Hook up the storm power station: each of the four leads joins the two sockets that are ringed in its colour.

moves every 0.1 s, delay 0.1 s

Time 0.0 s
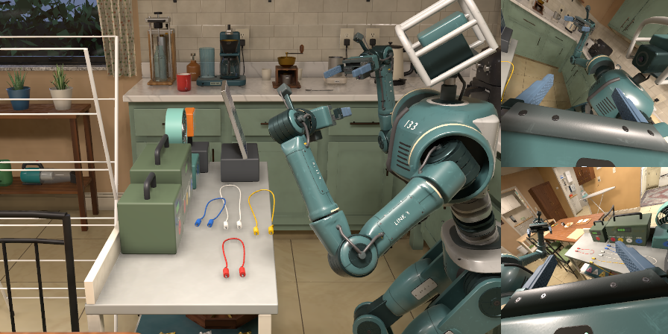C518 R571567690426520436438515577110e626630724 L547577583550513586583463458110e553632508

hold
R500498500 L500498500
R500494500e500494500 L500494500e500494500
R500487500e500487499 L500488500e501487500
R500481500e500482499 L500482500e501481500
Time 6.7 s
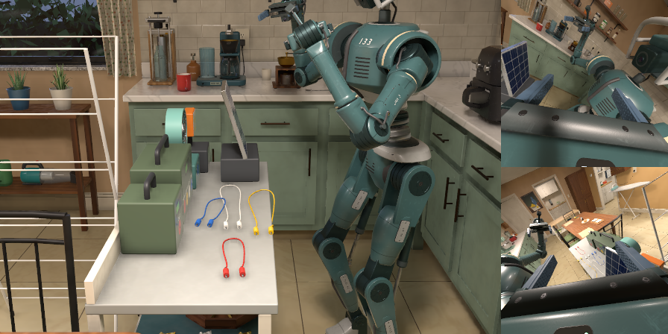C518 R522528783458520411412515545110e558591836 L544537675510513599593463496110e580592609

B502469515
B502471514
B502472513
B502474512
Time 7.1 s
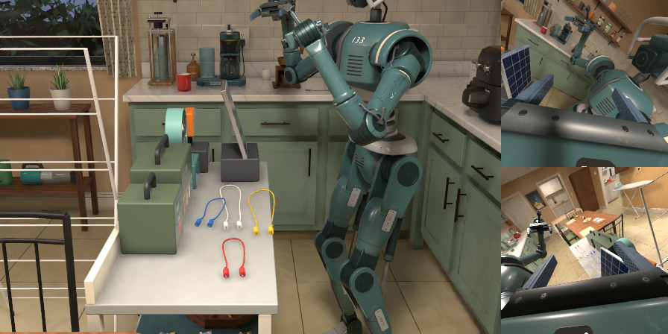C518 R516528790462520410410515541110e551591844 L542537683506514599593463499110e580592617

B502475512
B502477511
B502479510
B502481509
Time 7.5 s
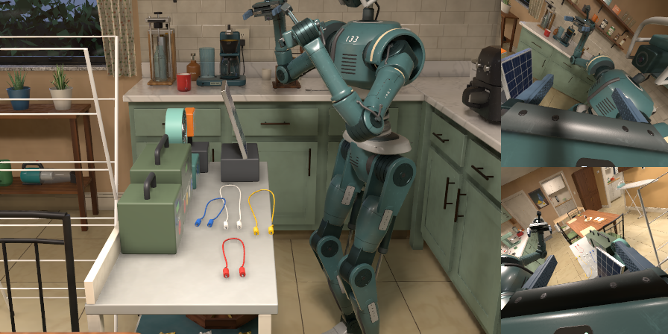C518 R509528797465520409409515538110e542591852 L540537691503514599593463502110e580592626

B501483508
B501485507
B501487506
B501490505
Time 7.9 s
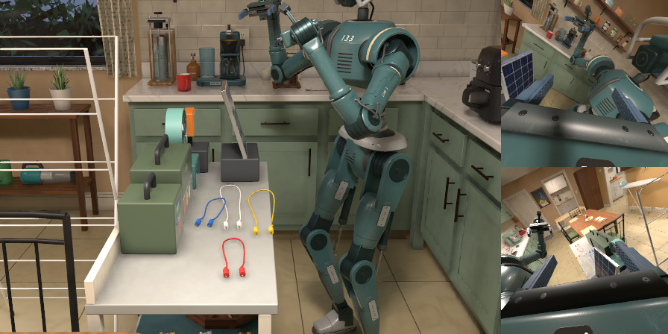C518 R505528801467520408408515536110e536591858 L538537696500514599593463505110e580592634

B500492504
B500494503
B500495502
hold
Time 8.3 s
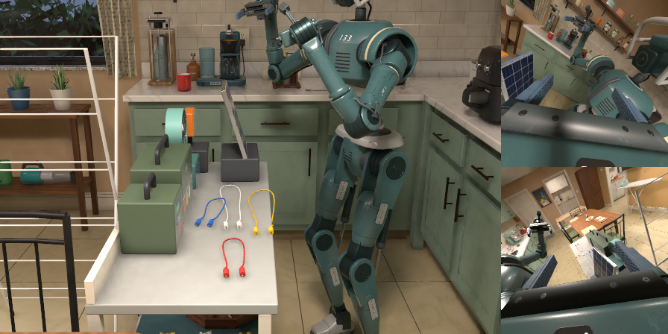C518 R503527803468520407408515535110e533591860 L537537698499513599593463506110e580592636

hold
hold
hold
hold
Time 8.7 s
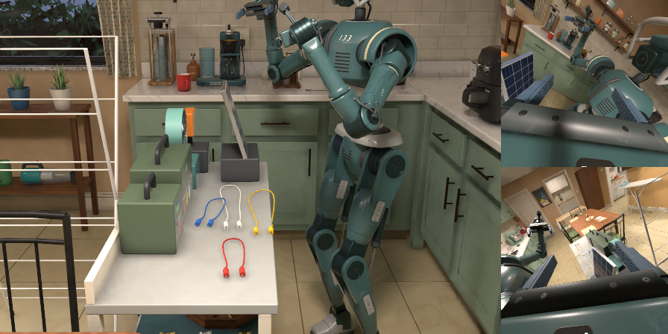C518 R503527803468520407408515535110e533591860 L537537698499513599593463506110e580592636

R490503499
R479507497501499499492
R465514494502498498500
R455521491503497498486
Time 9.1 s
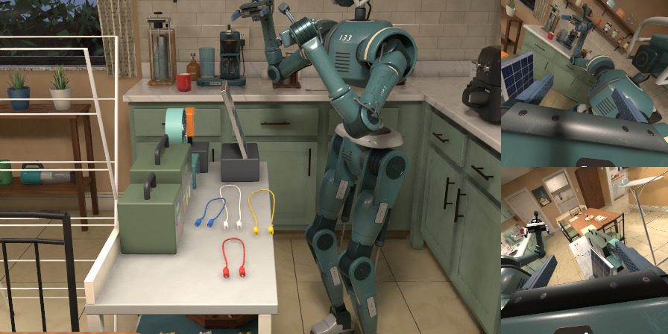C518 R495531802470522407407516534102e533590860 L537537698499513599593463506110e580592636

R451527486505497498500
R451532481507496498494
R454536477509496498500
R458538474510496498494
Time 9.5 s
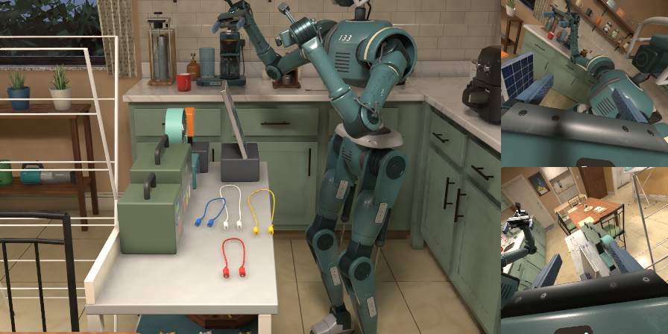C518 R474544794477532408406516529089e530585861 L537537698499514599593463506110e580592636

R462541473512495499500e482483495
R465544472513494499494e476491485
R469546471514494500500e473498477
R473549471516493500500e472502472
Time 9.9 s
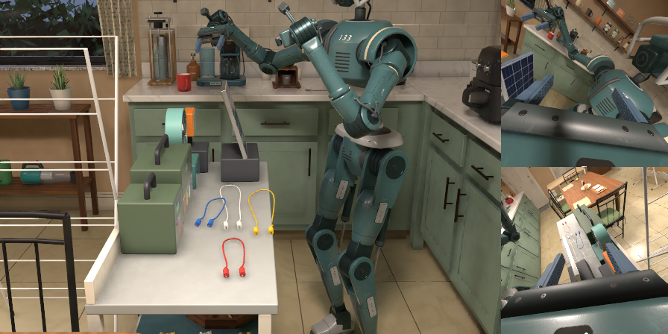C518 R458563782485549414404513524077e521581855 L537537698499514599593463506110e580592636

R477551472518492501500e473503469
R480553474520491502500
R482555478522490502500
R484554482523489502497
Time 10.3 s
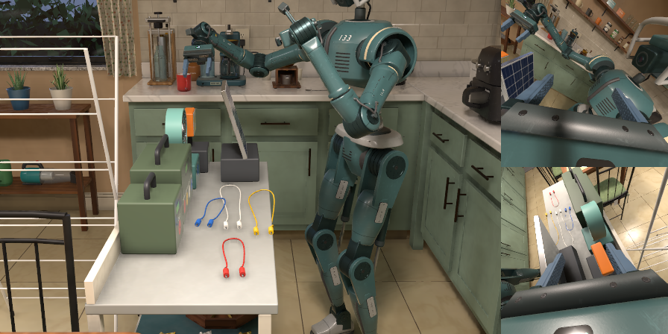C518 R450583772494569428401507515077e512582845 L537537698499514599593463506110e580592636

R488547489521490503500
R491538495518491503500
R494526499513494502500
R496516501509496501500
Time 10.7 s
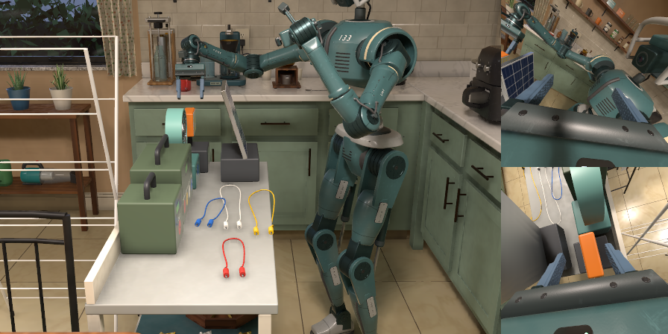C518 R444604768501588452400501501074e504581831 L537537698499514599593463506110e580592636

R498510501506497501500
R499506501504498501500
R499503500
hold
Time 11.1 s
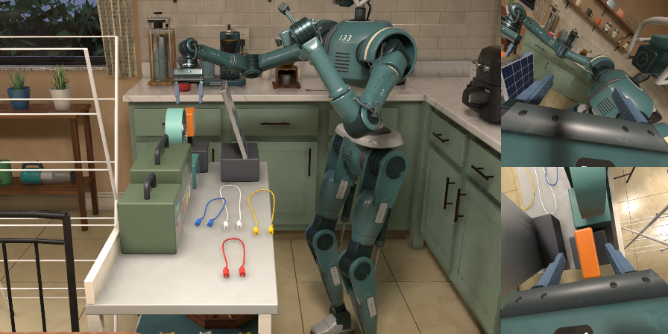C518 R444607768501591458400500498074e503581830 L537537698499513599593463506110e580592636

hold
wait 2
R500509500500501500497
R500519499500501500493
R500526498
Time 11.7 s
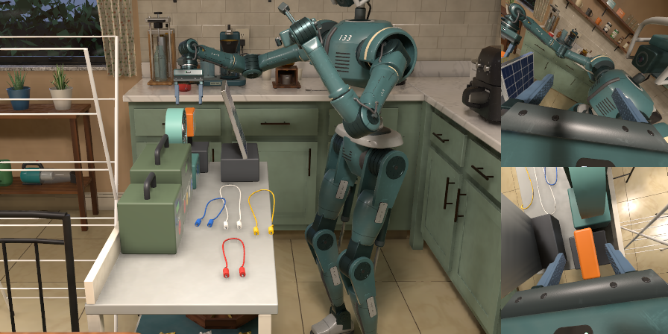C518 R444608768501591458400500498072e503581830 L537537698499513599593463506110e580592636

R499527498500501500497
R499526499
R499522499
R500513499
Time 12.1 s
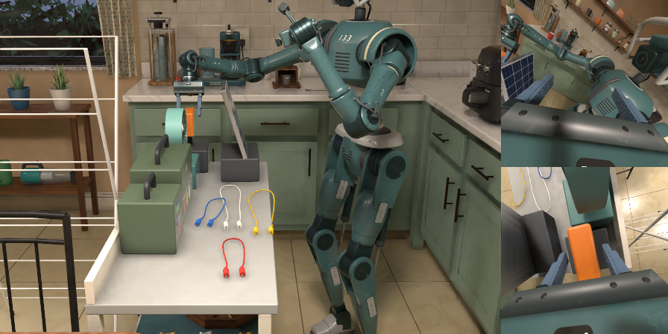C518 R443621768500591458400500499064e505586830 L537537698499513599593463506110e580592636

hold
R500500500500501500500
R500500500500501500460
R500500500500500500460
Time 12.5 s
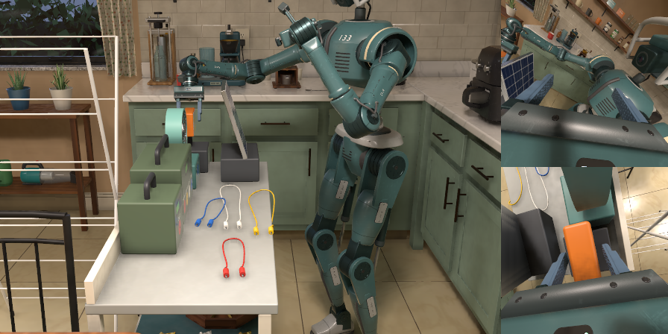C518 R443623767500591458400500500064e506587830 L537537698499513599593463506110e580592636

R500500501500500500460
R500500500500500500460
R500500500500500500460
R500500500500500500460
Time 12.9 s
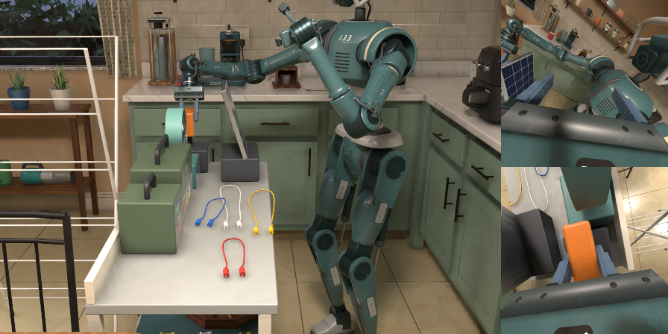C518 R443623767500591458400500500040e506587830 L537537698499513599593463506110e580592636

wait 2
R500495500
R500490500
R500485500
R500481500
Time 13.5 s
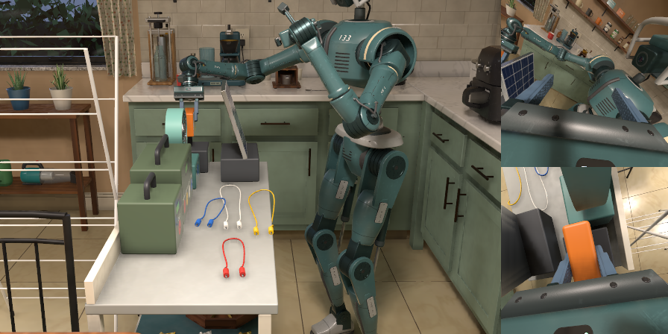C518 R443623767500591458400500500040e506586830 L537537698499514599593462506110e580592636

R500480500
hold
hold
R501480502
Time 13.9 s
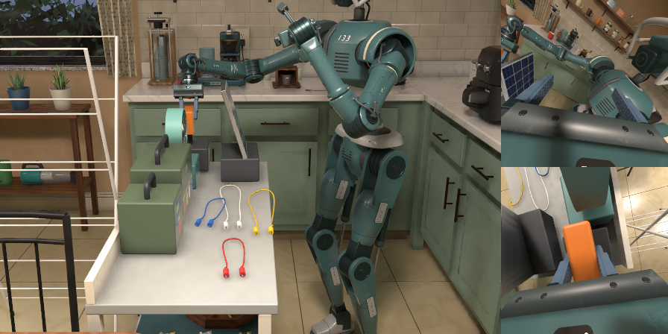C518 R443621767500591458400501500040e505586830 L536537698499513599592462506110e580592636

R501480502
R501483501499500501500
R501489500
R500489502499498500500
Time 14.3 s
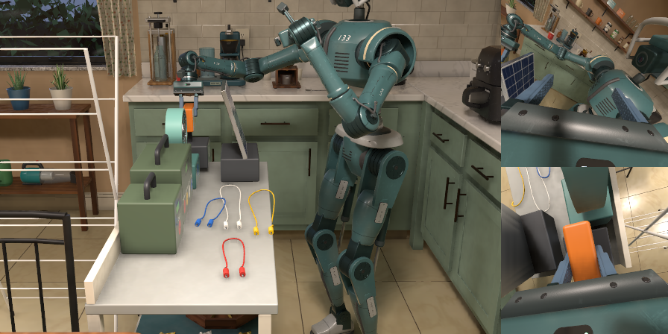C518 R443619768500591459400500500040e505585830 L536537698499514599593462506110e580592636

R499488504499496500500
R499487505500493501500
R498488506500491501500
R498488508500490501500
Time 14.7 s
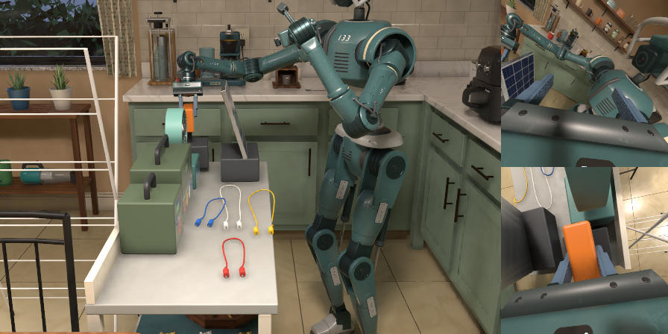C518 R443619769504591459400501492040e504583828 L536537698499514599592462506110e580592636

R498488509499490501500
R497487508499490501500
R497487508499490500500
R498488507499490501500
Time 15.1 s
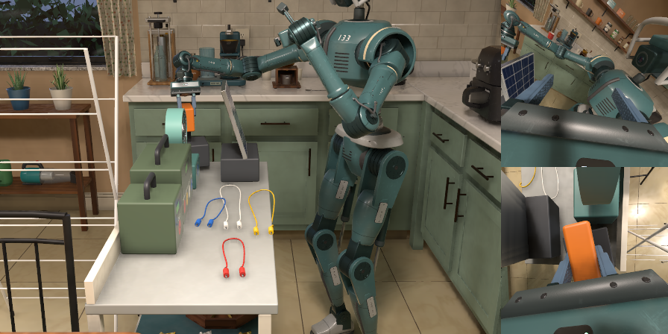C518 R441619772510591460402501478040e503582827 L536537698499514599592462506110e580592636

R499490506499491501500
R499492504499494500500
R499494503
R500496501499499500500
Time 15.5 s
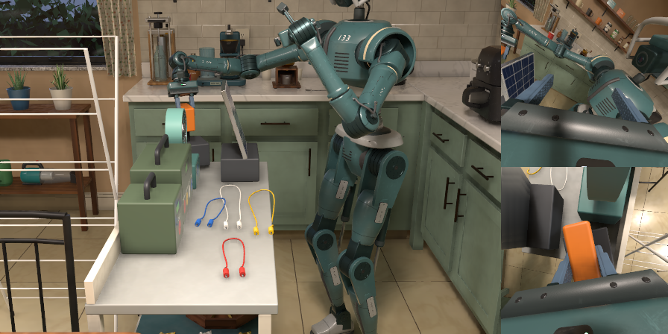C518 R440620774516591461406501465040e501580824 L536537698499514599592462506110e580592636

R500496501
R501495501
R501494501
hold
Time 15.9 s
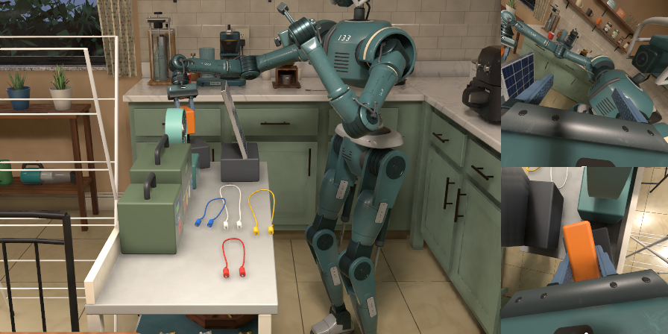C518 R440623774515591460407500464040e501581824 L537537698499514599593462506110e580592636

hold
R500497501
R501508500500500500530
R501509500
R500508502
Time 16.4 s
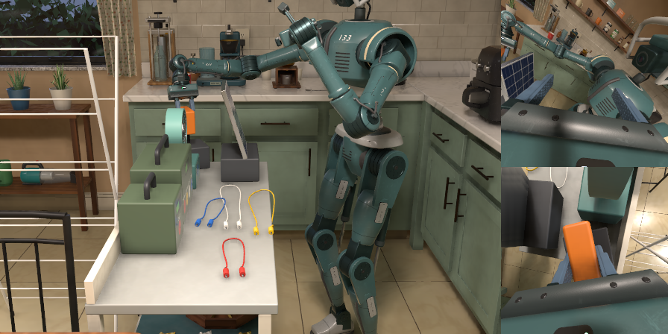C518 R440623774514591461407499464042e501581824 L537537698499513599593463506110e580592636

hold
hold
hold
R501500500
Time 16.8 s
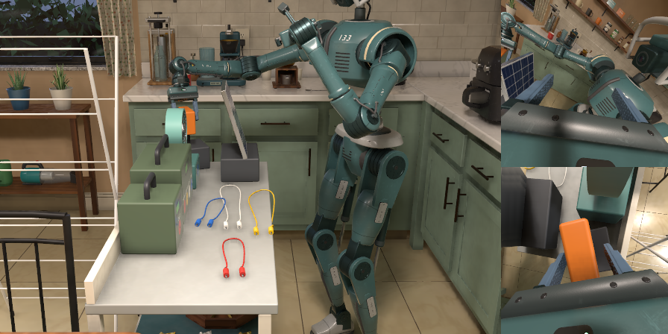C518 R440625774515591460407500464070e501582824 L537537698499513599593463506110e580592636

R500492500
R500482501e498496499
R500470500
R500463498501500501491
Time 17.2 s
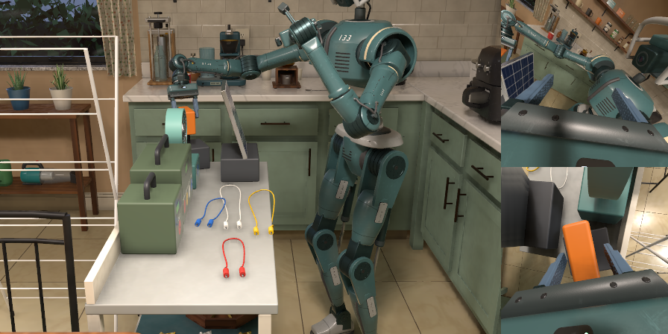C518 R441619774515591461407500464070e501580824 L537537698499513599593463506110e580592636

R499458492502502505500
R498457486503504510480
R498458481504506513500
R498460479505507514493
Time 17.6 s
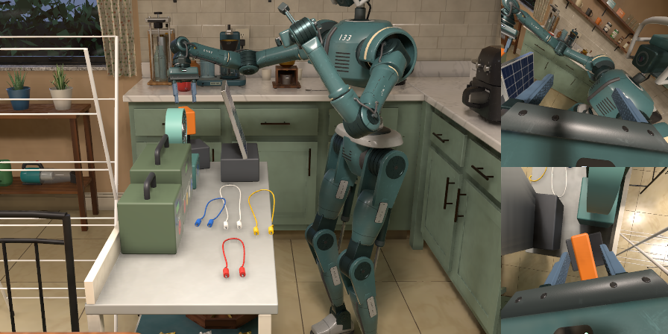C518 R440601770504593463406491468049e499574825 L537537698499513599593463506110e580592636

R498469482504505512500
R498479487502503509500
R499490493
R500497498500501501500
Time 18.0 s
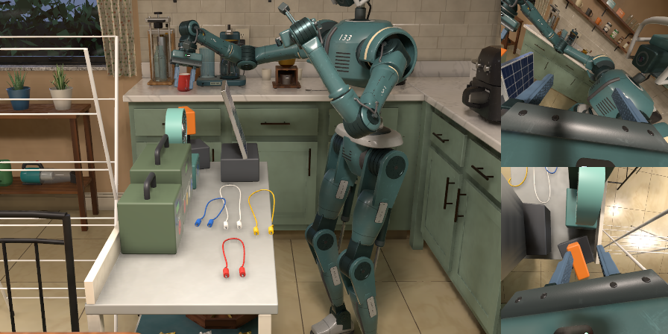C518 R439589763487594468406478474045e498571824 L537537698499513599593463506110e580592636

hold
hold
hold
B500501500
B501503499
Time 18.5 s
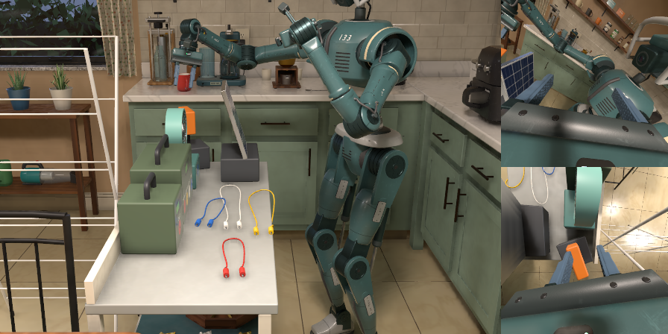C518 R439589763487594468406478474045e498571823 L537537698499514599593463506110e580592636

B501506498
B501508497
B502510496
B502512496
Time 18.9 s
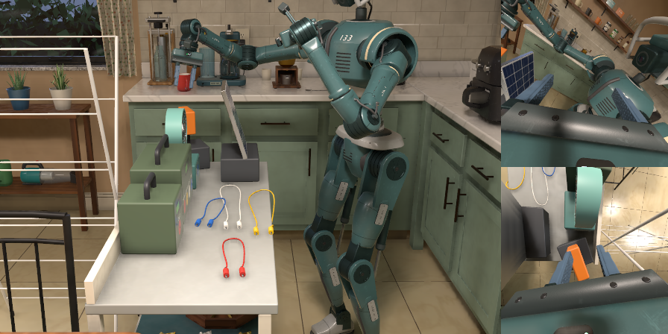C518 R440589761486594469406478475045e499571822 L537537696500513599593463505110e580592634

B503515495
B503517494
B504519493
B504520493
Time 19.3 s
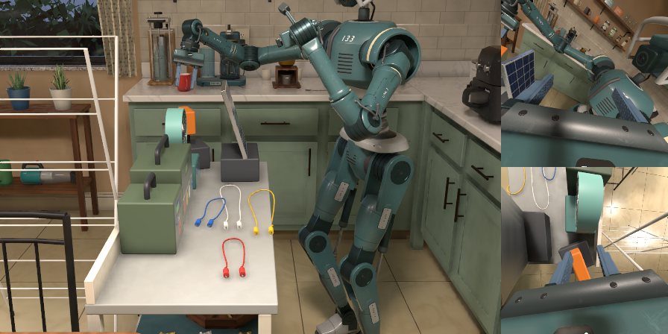C518 R442589757486594469405478477045e502571816 L538537689502513599593463503110e579592626

B504522492
B504524491
B505527491
B505528491
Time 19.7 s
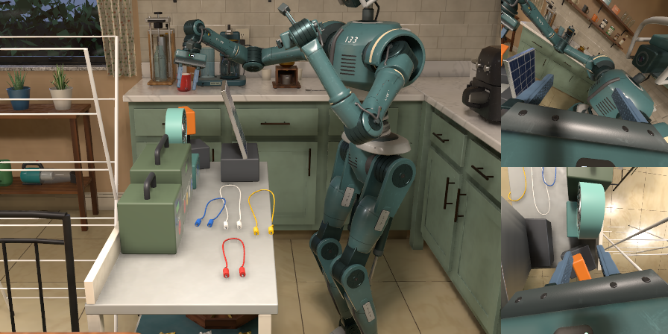C518 R444589751485594469405478479045e506571808 L538537681505514599593463501110e578592617

B506530490
B506531489
B506532488
B506534488
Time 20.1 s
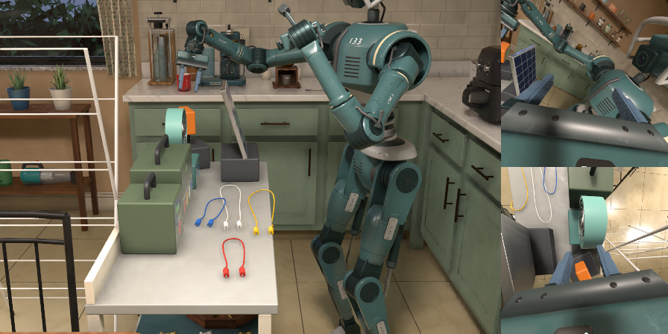C518 R446589743484594470404478482045e509571800 L538537671507513599593463498110e576592607

B507535488
B507536487
B507537487
B507538487
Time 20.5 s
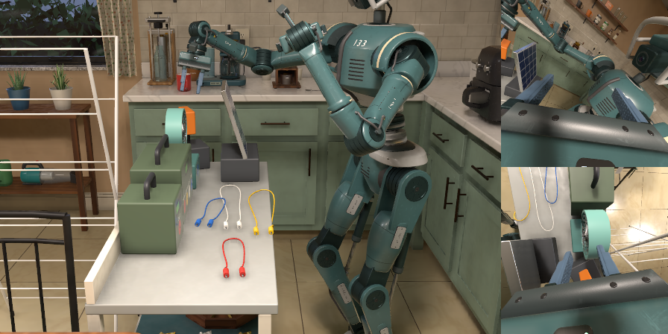C518 R449589733483594470404478486045e515571786 L538537656512514598593463494110e573592590

B508538486
B508539486
B508540486
B507540486
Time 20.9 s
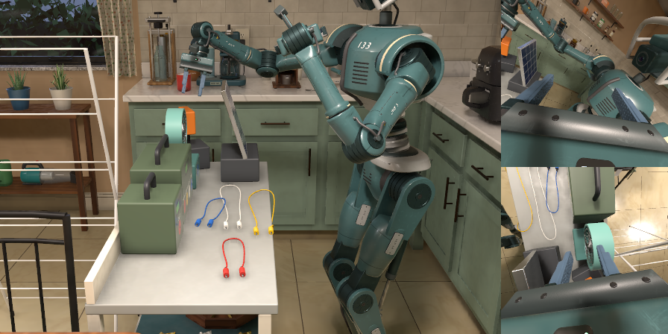C518 R451589723482594471403478489045e518571776 L537537644515514598592463491110e570592578

B507540486
B508540486
B508540486
B508540486
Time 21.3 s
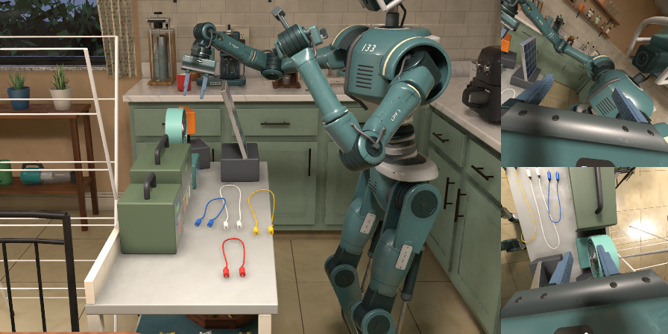C518 R453589712480594472403478494045e522571762 L536537629519514597592463487110e566592562

B508540486
B508539486
B507539486
B507538486
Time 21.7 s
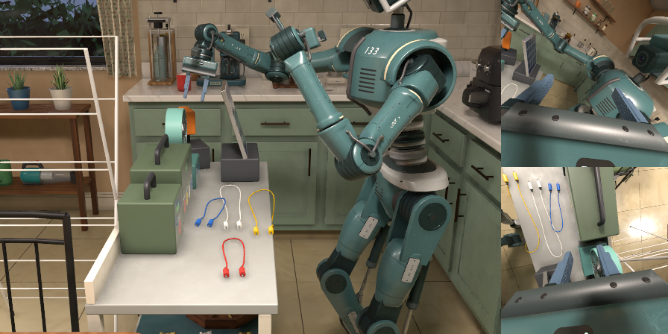C518 R455589700479594473402478498045e527571744 L533537613524513596591463482110e560592543

B507537487
B507536488
B507535488
B506534488
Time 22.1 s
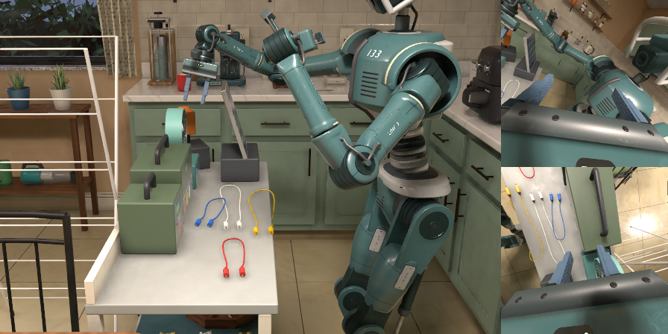C518 R456589690478594474403478502045e529571731 L531537600528513595590463479110e555592528

B506533488
B506531489
B506530489
B505528490
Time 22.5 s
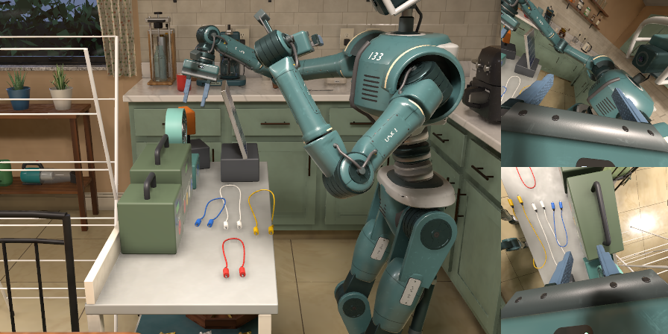C518 R456589681477594474403478505045e531571720 L528537589531513594590463476110e549592516

B505527491
B505525491
B504523492
B504521493
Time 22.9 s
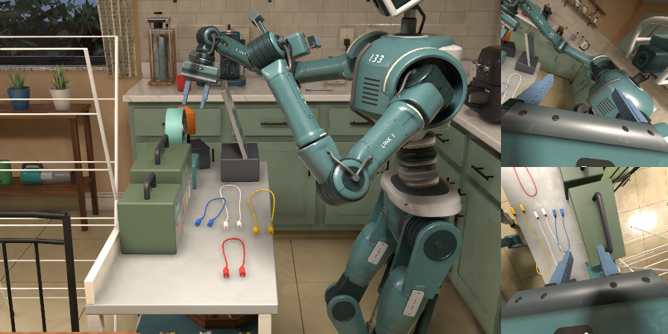C518 R457589675477594475403478508045e532571713 L526537581533513593589463474110e546592509

B504519493
B503517494
B502515495
B502512496
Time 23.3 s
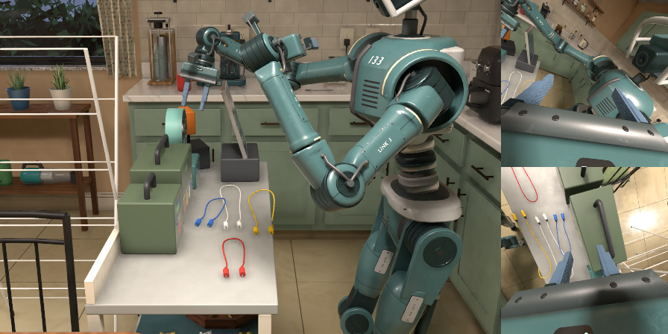C518 R457589669476594475403478510045e533571705 L524537574535513593588463472110e542592500

B502510496
B502508497
B501506498
B501504499
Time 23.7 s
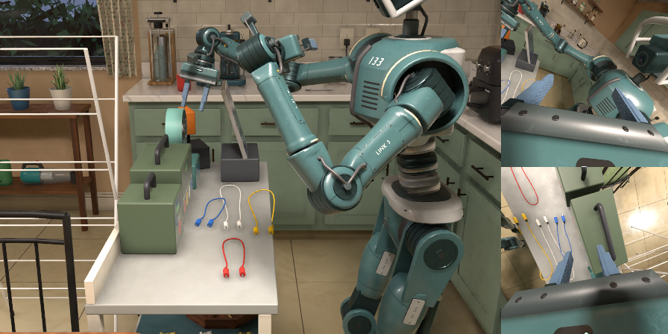C518 R457589667476594476403478511045e534571702 L523537571536513592588463471110e541592497

hold
hold
hold
hold
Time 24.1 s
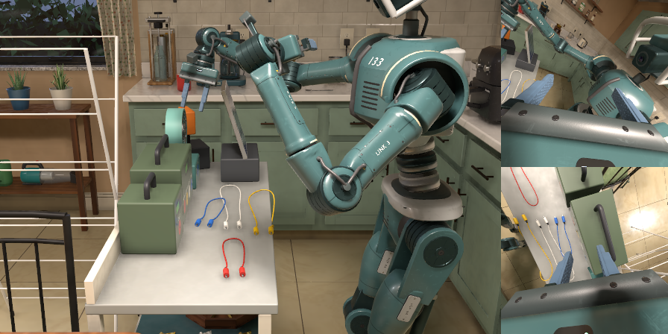C518 R457589667476594476403478511045e534571701 L523537570536514592588463471110e540592497

hold
hold
R503509495
R507519490499500500500
R511533483498500499500
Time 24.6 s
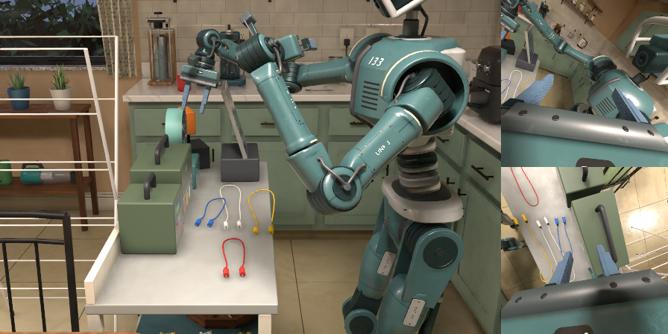C518 R457592665476594475403478511045e534572701 L523537570536513592588463471110e540592497

R514543478498501499497
R516550474498501498500
R517552472497500498500
R517553472496500498500
